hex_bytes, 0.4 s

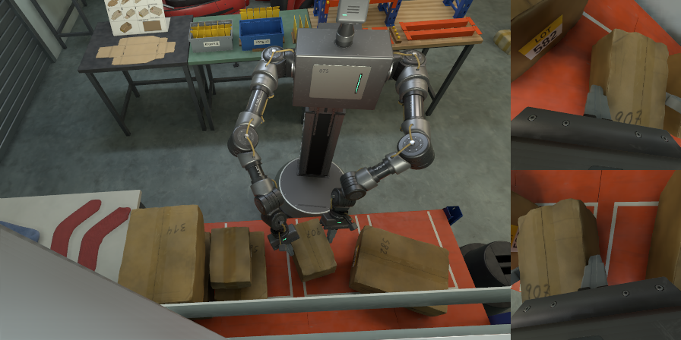R 73 1211 378, 31 88 -35, -91 18 -37, 0. L 234 1215 428, -19 85 -49, -94 -30 -14, 0. Base. Camera 1318, -5 84 54, 100 6 0

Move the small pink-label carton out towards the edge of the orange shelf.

83D7E677F800800800FFF83C831785800800800FFF800800800
